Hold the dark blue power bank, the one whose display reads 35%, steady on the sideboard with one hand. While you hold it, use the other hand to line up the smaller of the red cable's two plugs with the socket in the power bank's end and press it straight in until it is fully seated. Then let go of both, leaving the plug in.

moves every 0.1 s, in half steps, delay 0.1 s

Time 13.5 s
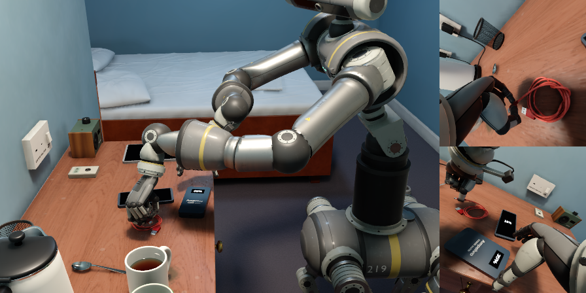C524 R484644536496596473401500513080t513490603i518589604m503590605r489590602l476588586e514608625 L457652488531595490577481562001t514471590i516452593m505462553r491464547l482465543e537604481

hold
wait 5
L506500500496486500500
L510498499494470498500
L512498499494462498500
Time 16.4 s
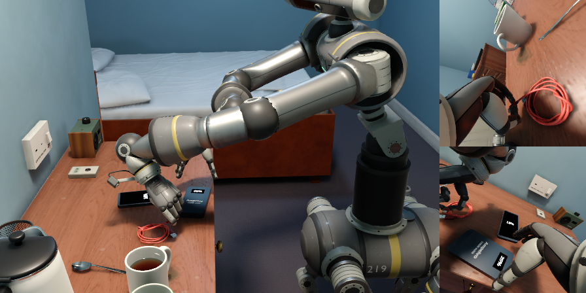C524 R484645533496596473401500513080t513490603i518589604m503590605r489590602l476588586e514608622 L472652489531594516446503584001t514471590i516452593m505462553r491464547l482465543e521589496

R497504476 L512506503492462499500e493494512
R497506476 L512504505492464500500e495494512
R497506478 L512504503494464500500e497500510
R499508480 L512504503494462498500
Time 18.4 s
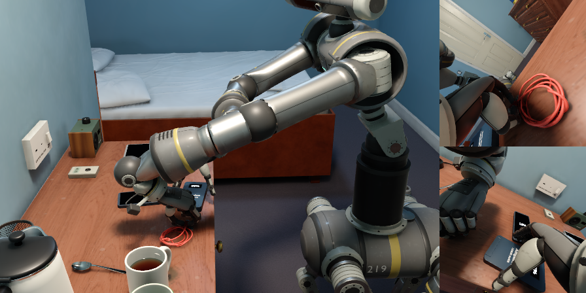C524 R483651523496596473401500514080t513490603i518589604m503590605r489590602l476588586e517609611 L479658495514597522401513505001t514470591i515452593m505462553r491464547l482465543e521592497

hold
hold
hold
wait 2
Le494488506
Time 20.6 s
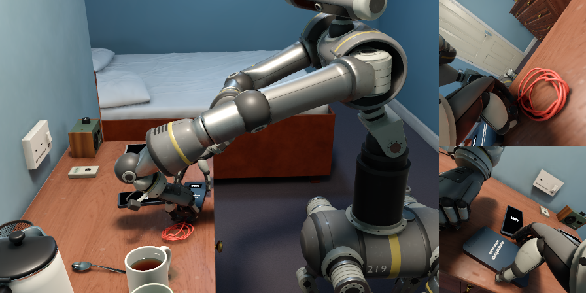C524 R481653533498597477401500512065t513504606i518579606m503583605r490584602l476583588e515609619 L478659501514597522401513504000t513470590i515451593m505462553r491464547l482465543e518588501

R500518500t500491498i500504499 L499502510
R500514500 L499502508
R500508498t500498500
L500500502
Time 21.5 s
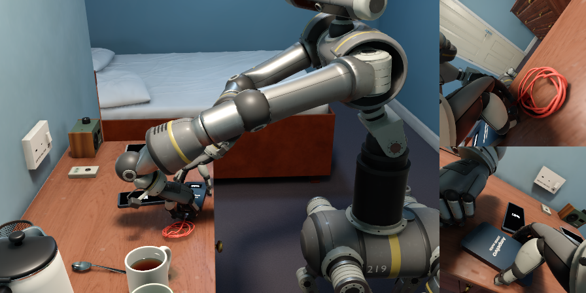C524 R481656533498597477401500512072t513497605i518581605m503582605r490582602l477577590e516611620 L478659503513597522401513503000t513470590i515451593m505462553r491464547l482465543e518587501

Rt500502500i500494500m500495500r500495500l500498501 L500500506t505477484
Rt499500500i500494500m500495500r500495500 L500500506i506525479
Ri500494500m500495500r500495500 L500502506t505478485i506525480
Ri500499500m500495500r500495500 L500502506
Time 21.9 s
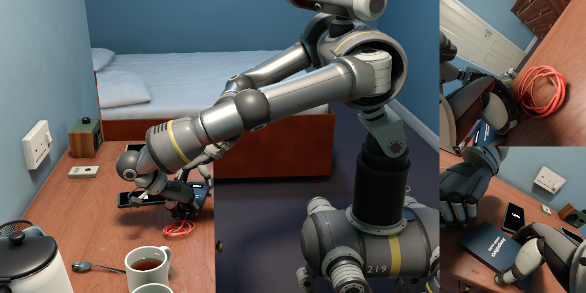C524 R481657533498597477401500512065t513497604i518574605m503576605r490576602l477572592e516611620 L478659504513597522401513503001t513470591i515452593m505462553r491464547l482465543e518587501

R500502500m500495500r500495500 L500500506
R500504500m500495500r500495500l500501500 L500500506i506524481
Rt500502500i500499500m499500500r500495500 L500502506
R502506500t500518501i500492500m500497500r500499500
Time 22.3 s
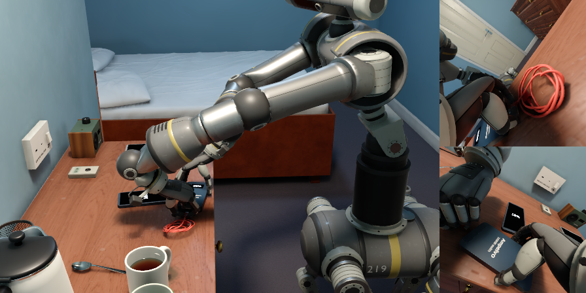C524 R481657533497597477401500512064t513496604i518574605m504573605r490572602l477572592e516611620 L478659505513597522401513503001t513471591i515453594m505462553r491464547l482465543e518587501

Rt501533499i500484499m500493499r500497500l500499500
Rt502544494i499478497m500489498r500495500
Rt502541494m500488498r500494500
Rt502541493i499477497m500487498l500498500
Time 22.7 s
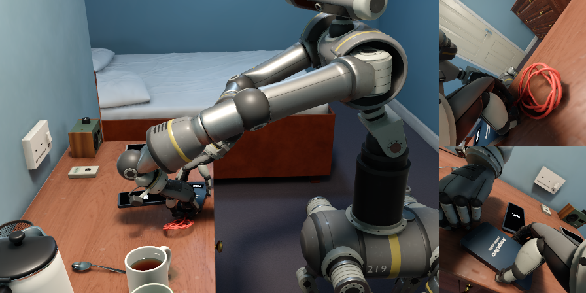C524 R481657533497597477401500512060t513500605i517573605m503573605r490572602l476573592e516611620 L478659506513597522401513503001t513471591i515453594m505462553r491464547l482465543e518587501

hold
Rt501541493r500493500
hold
hold
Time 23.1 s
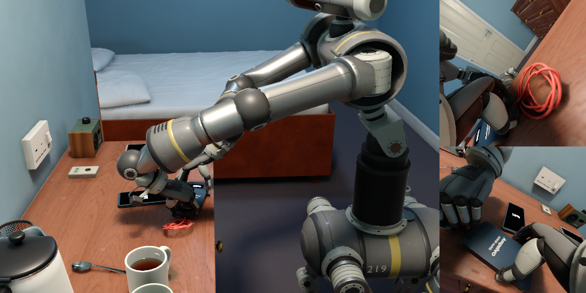C524 R481657533497597478401500512060t514501605i517573605m503573605r489572602l476572592e516611620 L478659506513597522401513503001t513471591i515453594m505462553r491464547l482465543e518587501

hold
hold
Rt499540493i500476497l501498500
hold
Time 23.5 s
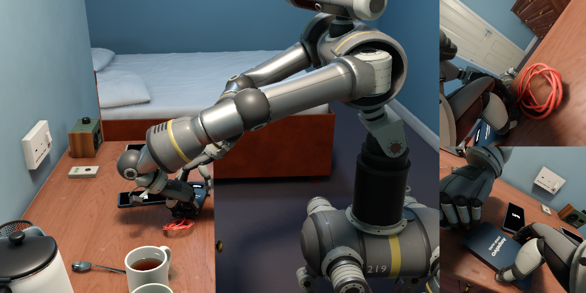C524 R481657533497597478401500512060t514501605i517573605m503573605r489572602l476572592e516611620 L478659506513597522401513503001t513471591i515453594m505462553r491464547l482465543e518587501

hold
hold
hold
hold
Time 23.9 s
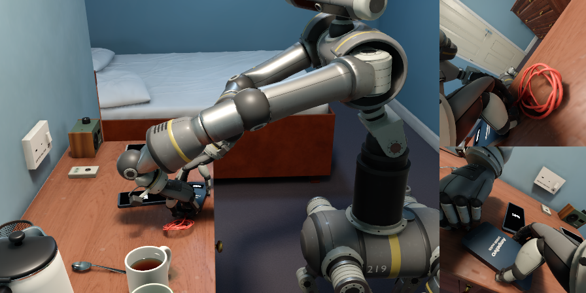C524 R481657533497597477401500512060t513500605i517573605m503573605r489572602l477571592e516611620 L478659506513597522401513503001t513471591i515453594m505462553r491464547l482465543e518587501

hold
hold
hold
Rt498541493l500497500
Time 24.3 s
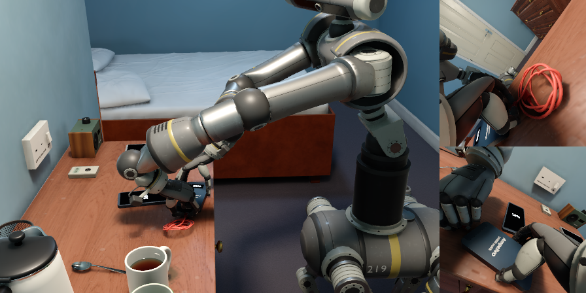C524 R481657533497597477401500512060t513500605i517573605m503573605r489572602l477571592e516611620 L478659506513597522401513503001t513471591i515453594m505462553r491464547l482465543e518587501

hold
hold
hold
hold
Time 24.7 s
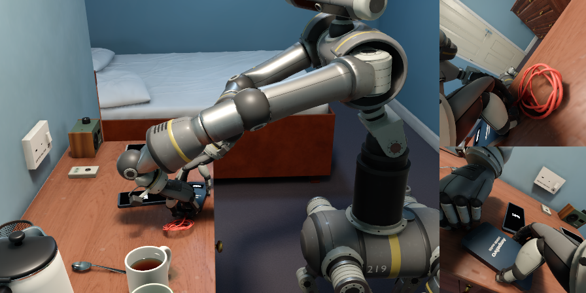C524 R481657533497597477401500512060t513500605i517573605m503573605r489572602l476571591e516611620 L478659506513597522401513503001t513471591i515453594m505462553r491464547l482465543e518587501

Rm501487498l500496501
L498500500502500500500t505473479i507526474
L498502502508500498500t506472478i508527473
L500502504512502497500i508527472
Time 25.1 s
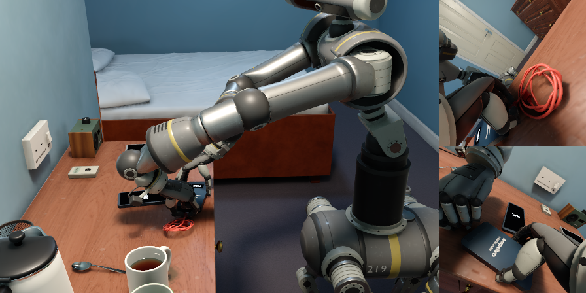C524 R481657533497597477401500512060t512500605i517573605m503572605r489572602l476571592e516611620 L478659506513596523401513503001t513471591i515453594m505462553r491464547l482465543e518587501

L500502504512504499500
L500502504512504499500
L500502504512504497500
L498502504510502497500
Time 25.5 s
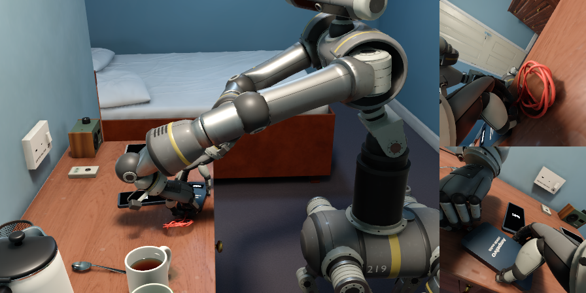C524 R481657533497597477401500512060t512500605i517572605m503572605r489572602l476571592e516611620 L478659507515594530401514506001t513470591i515452594m505462553r491464547l482465543e518589502

hold
L500502500502500500500
hold
hold
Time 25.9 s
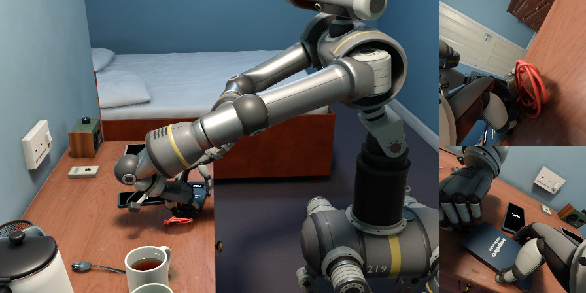C524 R481657533497597477401500512060t512500605i517572605m503572605r489572602l476571592e516611620 L478659507516593534401514508001t513470591i515452594m505462553r491464547l482465543e518591504

hold
hold
hold
hold
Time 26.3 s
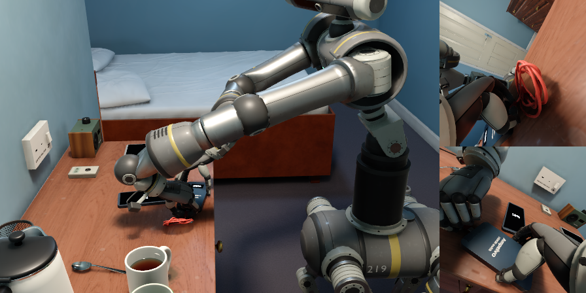C524 R481657533497597477401500512060t512500605i517572605m503572605r489572602l476571592e516611620 L478659507516593534401514508001t513470591i515452594m505462553r491464547l482465543e518591504

hold
hold
L500500502498500498500
L500500506
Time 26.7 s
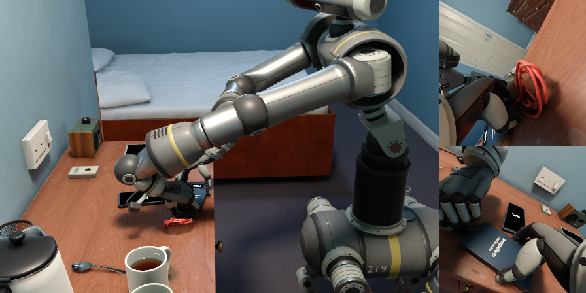C524 R481657533497597477401500512060t512500605i517572605m503572605r489572602l476571592e516611620 L478659507516593534401515508001t513470591i515452594m505462553r491464547l482465543e518591503

L500500506498500498500
L500500506
L500500504500498500500
L500502504
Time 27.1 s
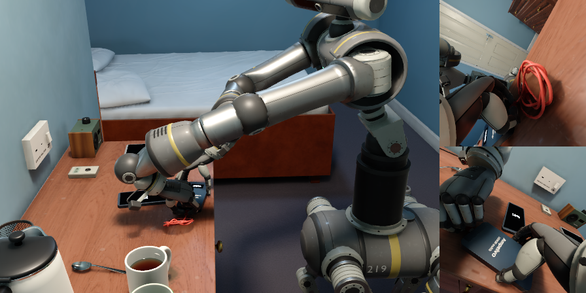C524 R481657533497597478401500512060t512500605i517572605m503572605r489572602l476571592e516611620 L478659508517593533402516508001t513470591i515452594m505462553r491464547l482465543e518590504

R500506500 L502502504500498502500
L502500504500498504500
R500506500 L502500504
L502502502502500504500
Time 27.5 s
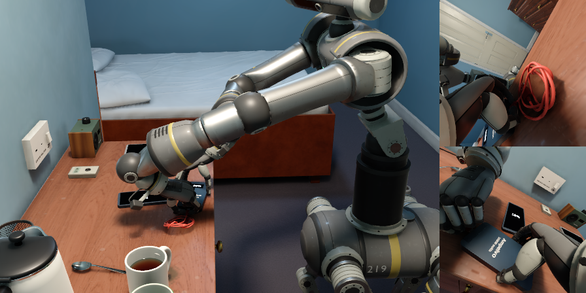C524 R481657533497597478401500512060t511500604i517572605m503572605r490572602l476571592e516611620 L479659509515593533401514506001t513470591i515452594m505462553r491464547l482465543e518589502

L502502502502500506500
Ri501478497m501489499l501497500 L502500502500500506500
L502500502500502506500
L500500504500506504500
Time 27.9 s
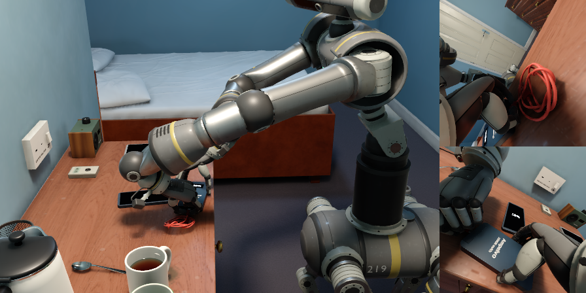C524 R481657533497597478401500512060t511499604i517572605m503572605r490572602l476571592e516611620 L479659509512593534401511506001t513470591i515452594m505462553r491464547l482465543e520587498

L496502504500508494500
Rt502541494i499479497l500495501 L494502504497510484500
L494502504497508482500
L496502504499506488500e483526553
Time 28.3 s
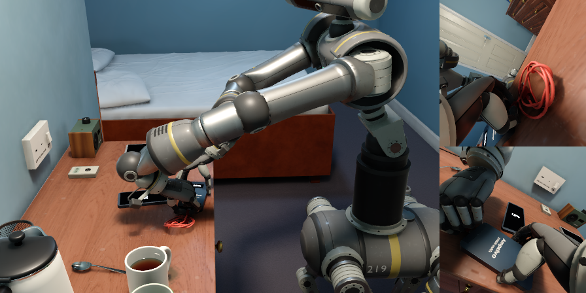C524 R481657533497597478401500512060t511499604i518572605m504572605r490572602l477571591e516611620 L479659509519593532402516512000t513470591i515452594m505462553r491464547l482465543e518589502

L498502504500502500500
Rt503541494l500496501 L498500504503500510500
L500500504503500510500e508482467
L498500504
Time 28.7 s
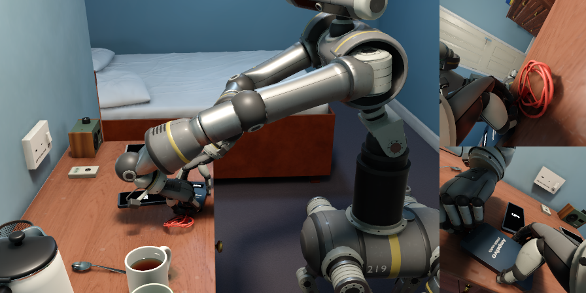C524 R481657533497597478401500512060t511499604i518572605m504572605r490572602l476571592e516611620 L479659509518593532402515513000t513470591i515452594m505462553r491464547l482465543e517589506

Rt503541494m500488498l500497500
hold
hold
hold
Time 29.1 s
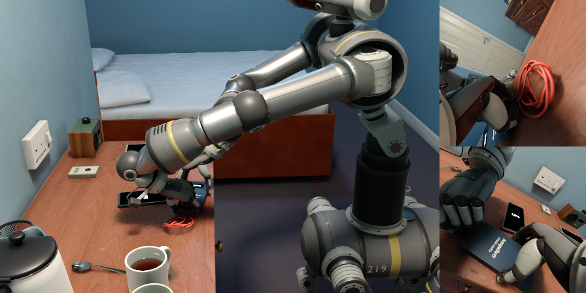C524 R481657533497597478401500512060t511499604i518572605m504572605r489572602l476571591e516611620 L479659509517593532402514513000t513470591i515452594m505462553r491464547l482465543e518588503

hold
Rt504541494l500496501
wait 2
L498502506
L499502508500500500500
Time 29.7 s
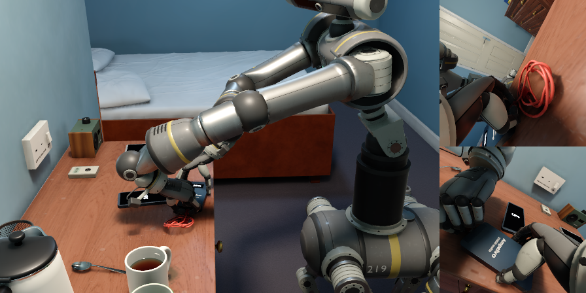C524 R481657533497597478401500512060t512499604i517572605m503572605r489572602l476571592e516611620 L479659509517593532402514513000t513470591i515452594m505462553r491464547l482465543e518588503

R502506496
L500500508498500500500
L501500510
L499502510
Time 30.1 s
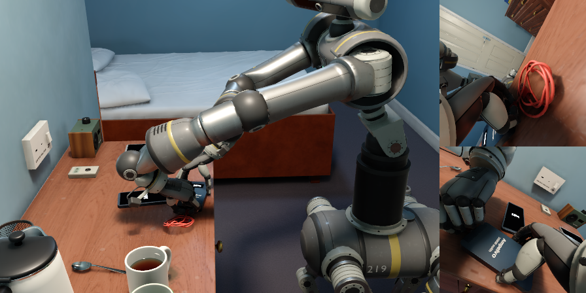C524 R481657533497597478401500512060t512499604i517572605m503572605r489572602l476571592e516611620 L479659509517594531402514512001t514470591i515452594m505462553r491464547l482465543e518588503

L499502510
R502508494
hold
hold
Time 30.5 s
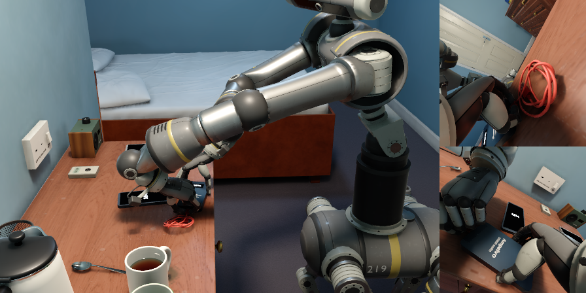C524 R481657533497597478401500512060t512499604i517572605m503572605r489572602l476571592e516611620 L479659510517594530402514512000t515470591i515452594m505462553r491464547l482465543e518588503

hold
Rt505542494l501497500
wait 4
R504506494 L499502510502506504500
R503506492 L499502514502512508500
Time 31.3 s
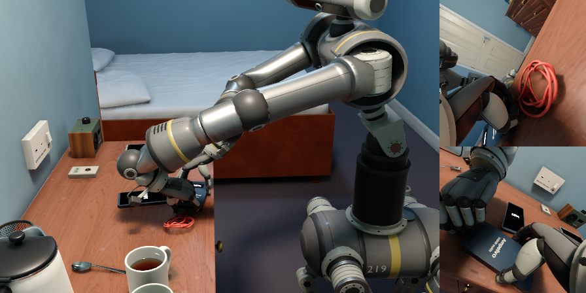C524 R481657533497598478401500512060t512499604i517572605m503572605r489572602l476571592e516611620 L479659510517594530402514512000t515470591i515452594m505462553r491464547l482465543e518588503

R505504490498498500500 L499502516503514510500
L499502518503512510500
L499502516502502506500t502474479i507529472
L499502512502496502500
